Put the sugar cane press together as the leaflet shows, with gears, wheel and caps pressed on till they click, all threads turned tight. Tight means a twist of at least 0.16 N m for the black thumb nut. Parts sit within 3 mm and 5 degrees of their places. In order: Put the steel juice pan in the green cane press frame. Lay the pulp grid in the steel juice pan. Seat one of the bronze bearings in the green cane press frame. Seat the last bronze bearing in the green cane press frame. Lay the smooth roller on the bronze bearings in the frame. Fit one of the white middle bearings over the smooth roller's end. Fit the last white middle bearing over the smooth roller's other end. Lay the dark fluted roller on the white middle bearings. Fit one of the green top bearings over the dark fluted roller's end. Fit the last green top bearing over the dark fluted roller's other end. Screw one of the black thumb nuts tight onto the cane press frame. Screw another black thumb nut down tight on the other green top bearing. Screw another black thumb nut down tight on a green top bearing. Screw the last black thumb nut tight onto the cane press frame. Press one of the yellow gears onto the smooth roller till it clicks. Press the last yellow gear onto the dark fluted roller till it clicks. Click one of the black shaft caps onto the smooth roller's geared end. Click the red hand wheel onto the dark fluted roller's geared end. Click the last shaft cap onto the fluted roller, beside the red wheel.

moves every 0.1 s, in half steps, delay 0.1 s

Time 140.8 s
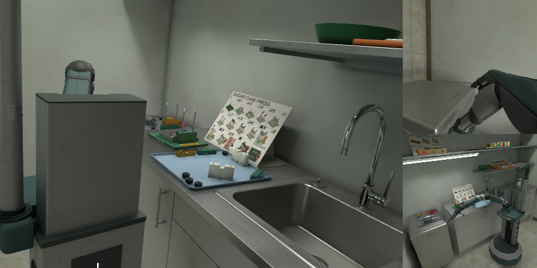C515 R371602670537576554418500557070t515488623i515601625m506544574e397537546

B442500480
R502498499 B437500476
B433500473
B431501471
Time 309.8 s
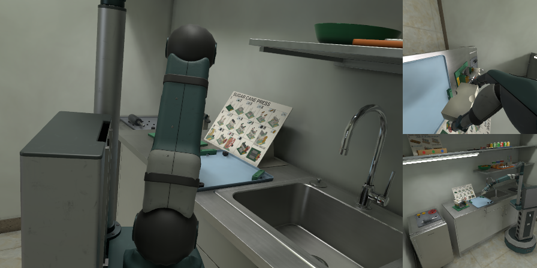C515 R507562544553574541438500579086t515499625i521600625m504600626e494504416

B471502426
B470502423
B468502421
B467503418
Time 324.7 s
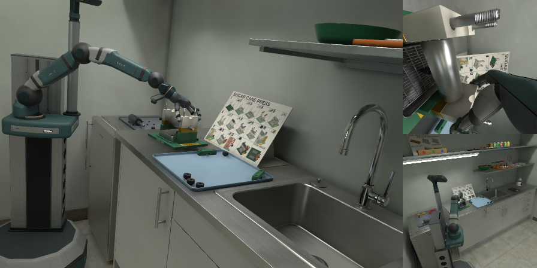C515 R495584633544573447578499562096t515492624i522605624m504603626e365524645

Rm500502499
R496496502500500500500
R485478515500498500500t500501500
R472456531503498501500t500502501i500499500
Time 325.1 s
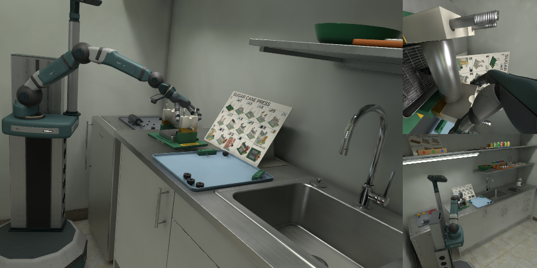C515 R494584633544573447578499563096t515485622i521607624m504606625e365524645

R458442544508500503500
R448438551516504506500
R439438555524510509500
R433440557527514512500
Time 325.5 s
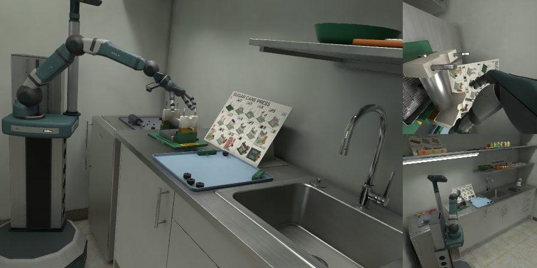C515 R485572643541578453579496561096t515488623i521602625m504606625e356516648

R430450554530516515500i500504499
R429464552530518515500
R428490550529520516500
R429520548529520516500
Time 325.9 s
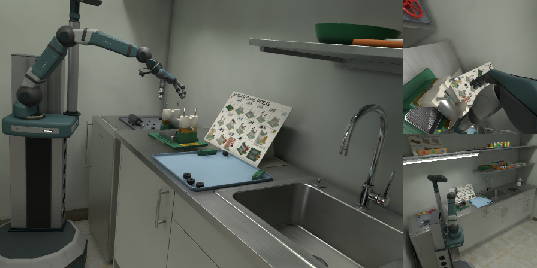C515 R469563655528590467586491550096t515488623i521605624m504606625e345508650

R434550544526520515500
R438572538522518515500
R444586531519516514500
R449590528516516513500
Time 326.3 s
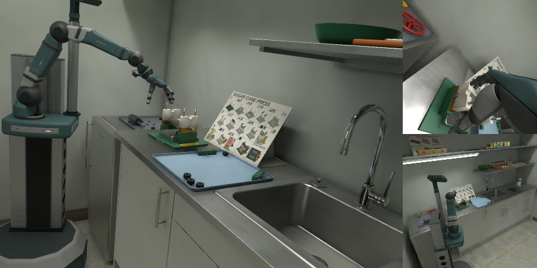C515 R455575664515597481593493536096t515488623i521606624m504606625e337504652

R450592526515514511500
R453588522515514511500
R458576520513514510500
R466564517510510509500
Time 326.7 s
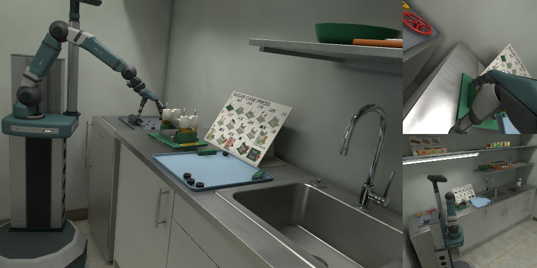C515 R444594669505599491597497525096t515488623i521606624m504606625e336503653

R472548512507508506500
R482534508506506504500
R491516504
hold
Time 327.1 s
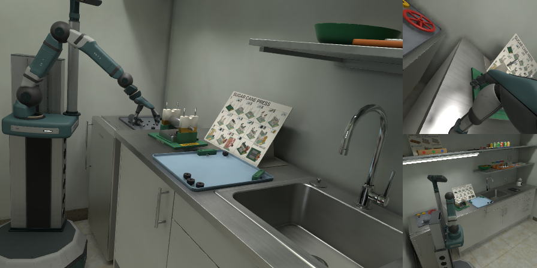C515 R439604671501600496598500519096t515488623i521606624m504606625e337504654

hold
hold
hold
hold
hold
hold
hold
hold
R498500501
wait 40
B496500504
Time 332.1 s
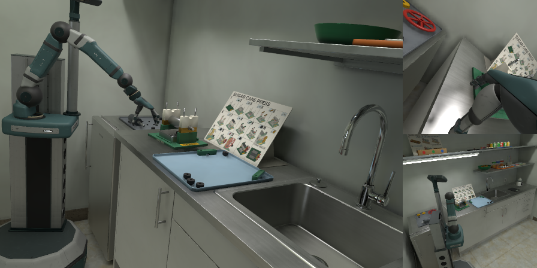C515 R439604672501600496598500520096t515488623i521606624m504606625e337504654

B485500514
B471499528
R499500507 B458498542
B448498551
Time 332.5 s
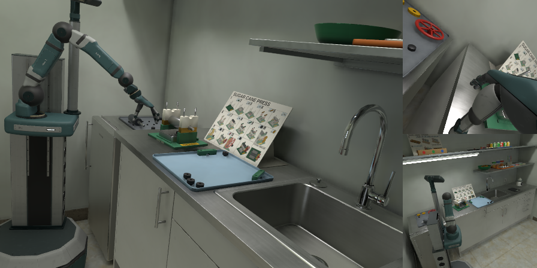C515 R436604688501600496597500525096t515488623i521606624m504606625e336504661

B442497556
R500498500 B439497560
R499498502 B440497558
B444497553
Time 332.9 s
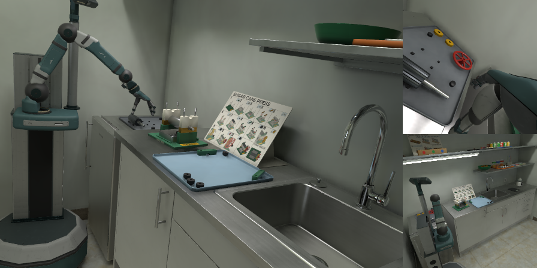C515 R424604735502600496591500541096t515488623i521606624m504606625e330504690

B453498546
B465499534
R502500496 B479499520
R502500494
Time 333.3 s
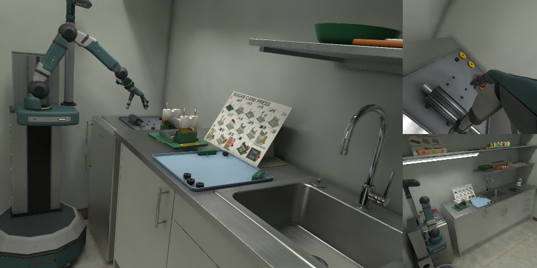C515 R410604768502600496585500552096t515488623i521606624m504606625e321504714

R502500496
hold
hold
hold
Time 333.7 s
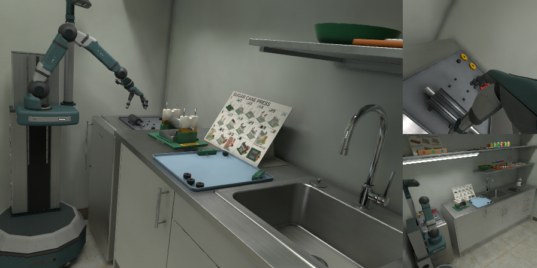C515 R409604768502600497585500552096t515488623i521606624m504606625e320504716

hold
hold
hold
hold
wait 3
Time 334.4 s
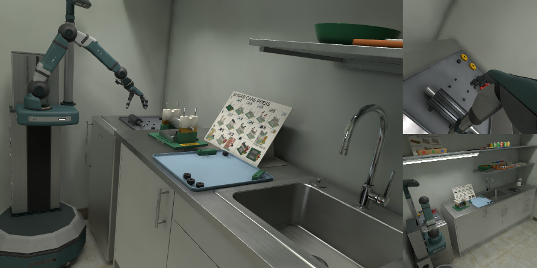C515 R409604769502600497585500553096t515488623i521606624m504606625e320504716

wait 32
Rt500512501i500490501m500493500
Rt500515501i500485501m500488500
Rt500510501m500488500
Rt500505500i500495500m500495500
Rt500502500i500499500m500495500
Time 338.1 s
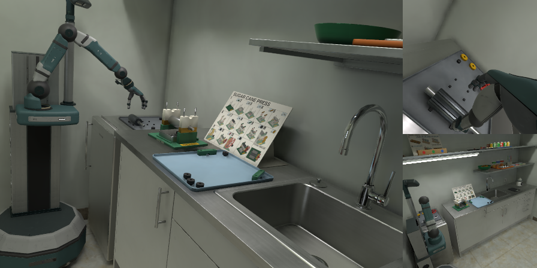C515 R409604769502600497585500553078t515501624i521592625m504596625e320504716

Rt500507500i500497500m500499500
R500506500t500501500i500499500
R500530500m500498500
R498554498i500501500
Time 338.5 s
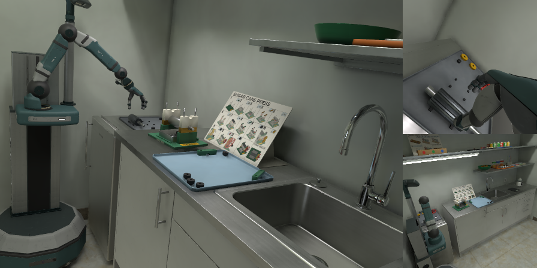C515 R409605769502600497585500553072t515504624i521590625m504593625e320504716

R498566498
R498564498
R500556498
R500546498
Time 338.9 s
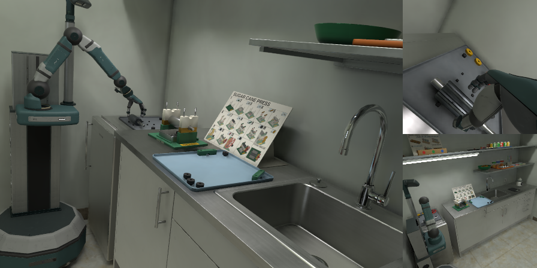C515 R409619768502600496585500553073t515503624i521590625m504591625e326507720

R500538498
R500532498500500500500
R500518500
hold
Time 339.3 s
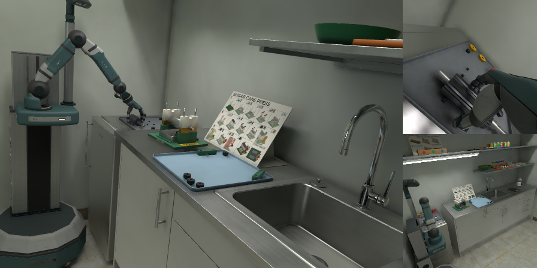C515 R409626768502600496585500552073t515503624i521590625m504591625e330511722

R498500500
hold
hold
Rt500502500i500498500m500499500
Rt500512500i500488500m500488500
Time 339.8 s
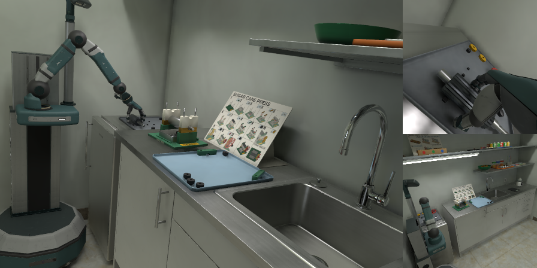C515 R409627768502600496585500553073t515503624i521590625m504591625e331511722

Rt500512500i500487500
Rt500512500i500488500m500488500
Rt500510500i500489500m500488500
Rt500509500i500495500m500495500
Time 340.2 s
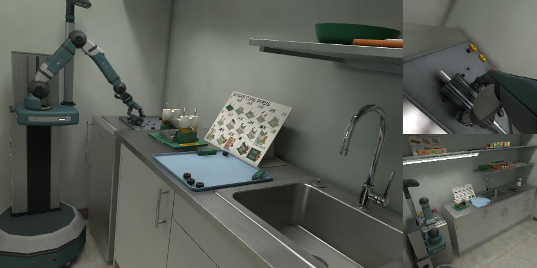C515 R409626768502600496585500553047t515515624i521577625m504578625e331511722

Rt500498500i500499500m500500499
Rt501515497i500490498m500496498
Rt503531491i499480495m500490497
Rt504540486i499474492m500486496
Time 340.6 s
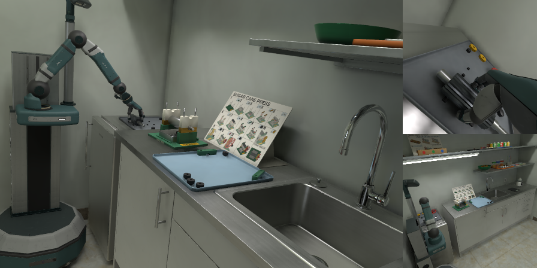C515 R409627768502600496585500553042t515518624i521574625m504576625e331511722

hold
Rt504539485i499471490m500483495
hold
R502486500t504538486i500471491
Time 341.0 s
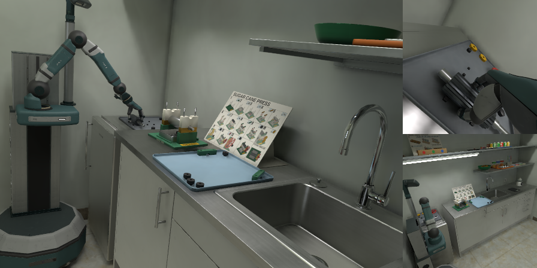C515 R409627768502600496585500553038t515521624i520573625m504575625e331511722

R502470498t504537487i501473492m501485496
R504446500t503535488i500475493m501486496
R504422502t502532490i499477494m501487496
R508398506t501529492i499479495m500488497
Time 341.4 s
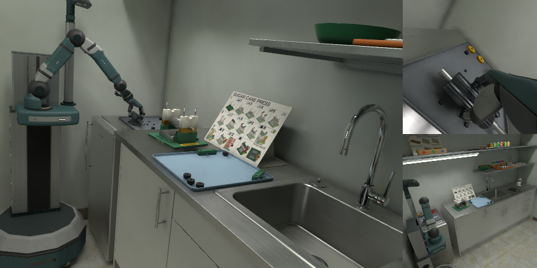C515 R409621768502600496585500552039t516520624i521573625m504574625e329509721

R514388507t501526493i500480495m500489497
R518386509t501525494i500482496
R520390509t501524494i499483496m500490497
R521390511t501523494i499484496
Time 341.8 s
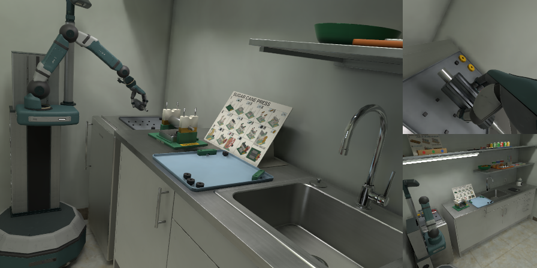C515 R413599770502600496585500552040t515519624i522573626m504574626e321505717

R519390511m500491497
R519390511t501525494i499483496m500490497
R518394509t501528493i499481495m500489497
R516406507t501529492i500480495
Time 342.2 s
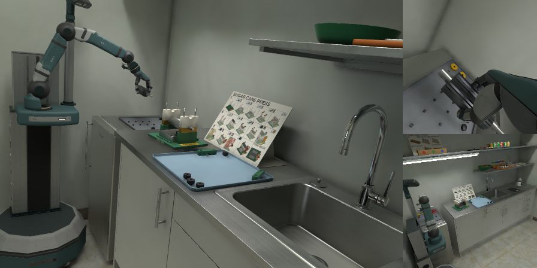C515 R417577773502600496585500553040t515519624i521573626m504574626e318503715

R512418507
R508434506m500489496
R506450504
R504468500
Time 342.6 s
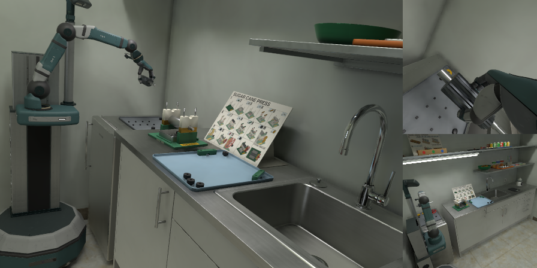C515 R420562774502600496585500553039t515519624i522573626m504574626e318503715

R502482500t502528493i499482495
hold
hold
hold
Rt502527493
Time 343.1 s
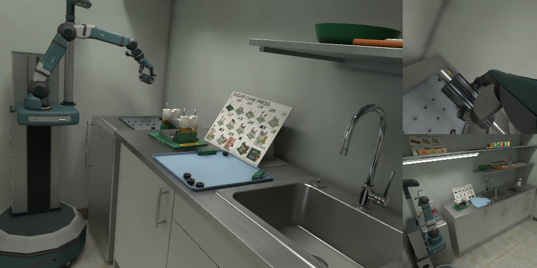C515 R420560775502600496585500553039t515519624i522572625m504574626e319503716

hold
R498492496
R496492496
hold
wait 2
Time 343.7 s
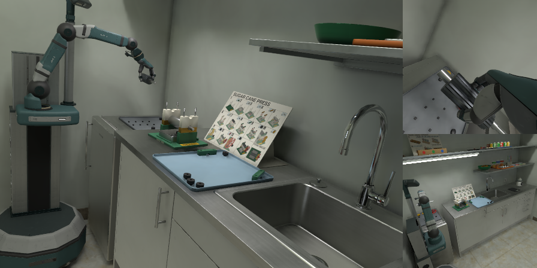C515 R420560775502600497585500553040t515519624i522572625m504574626e318503716

B504500496
B516500486
B531499474
R503492488 B544499468
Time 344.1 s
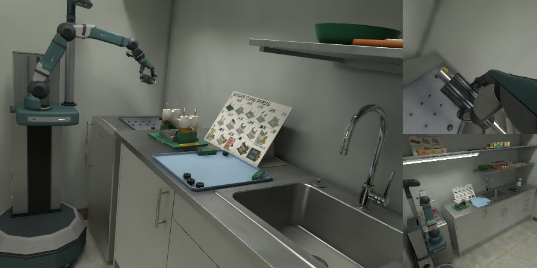C515 R424560766502600496587500549039t515518624i522572625m504574625e320503712

B553499463
Rt502528492i499482495m501490497 B557499458
R499492496 B556499455
B550499458
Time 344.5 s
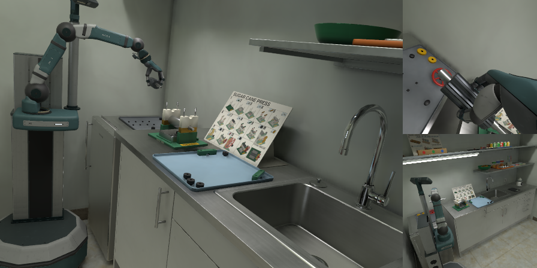C515 R440560725501600496593500537039t515519624i522572625m504574625e329503688

B540500467
R495490505 B527501479
B511501491
R495492506
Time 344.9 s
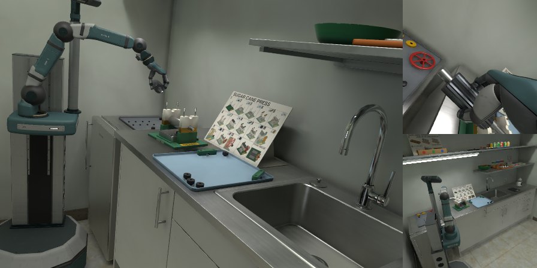C515 R448560697501600496596500529039t515519624i521572625m505574626e334503668

hold
hold
hold
hold
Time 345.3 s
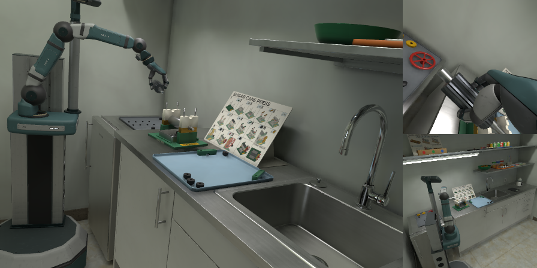C515 R448560698501600496596500529039t515519624i522572625m505574626e334503667

hold
hold
hold
hold
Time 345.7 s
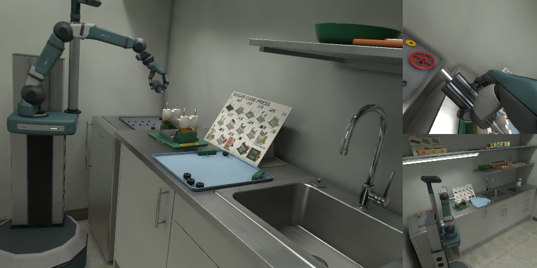C515 R448560697501600496596500529039t515519624i522572625m505574626e334503667

B501500500
B505500503
B513500507
B522500512
